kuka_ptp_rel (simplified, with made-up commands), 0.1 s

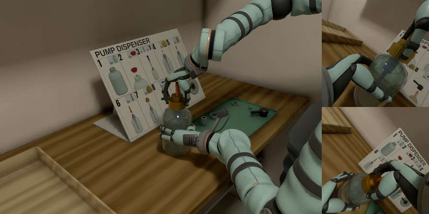R joints 80 22 -86 90 67 -87 118, 486 48 162, 0 0 -100, 100 6 0, 42, tips 5 9 104, 22 63 105, 6 65 105. L joints 10 13 -46 89 100 56 -26, 479 59 78, 78 -58 -24, -60 -80 1, 81, tips 12 15 101, 19 -80 107, 4 -80 107. Torso joints 357. Base. Camera 44 629 513, 58 -68 -45, -76 -64 -2

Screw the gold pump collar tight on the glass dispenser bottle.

R: GRIP(43.1)
R: SET_thumb({thumb_x 0.5, thumb_y -1.3, thumb_z -0.1})
L: GRIP(67.6)
